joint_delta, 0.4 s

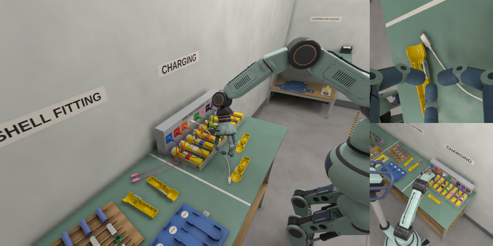R joints -20 46 80 31 64 47, 437 304 80, -39 39 -83, 59 -59 -55, 19, tips 0 -17 133, 14 9 132, -17 10 147. Torso joints 268. Base. Camera 179 944 679, 52 -67 -53, -80 -60 -4

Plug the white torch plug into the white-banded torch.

R480516495471484492499t500500500i500500500m500499499 B500500500
